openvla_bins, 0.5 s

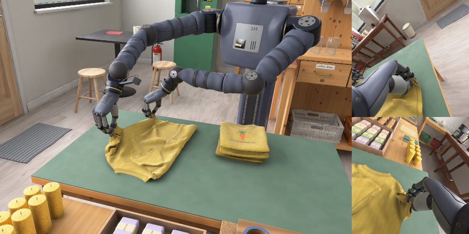R -232 50 1051, 12 91 38, -58 38 -72, 0, tips 19 50 120, 23 60 127, 4 51 123, -13 49 122, -28 51 109. L -106 -11 1307, -4 91 42, 100 4 0, 0, tips 13 -50 120, 25 -55 125, 3 -57 126, -11 -46 120, -28 -51 110. Base. Camera 583, 3 -90 -43

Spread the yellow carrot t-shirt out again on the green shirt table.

116 125 124 119 192 133 0 128 128 128 128 128 128 128 128 128 128 128 128 128 128 128 128 126 129 128 128 128 0 128 128 128 128 128 128 128 128 128 128 128 128 128 128 128 128 128 128
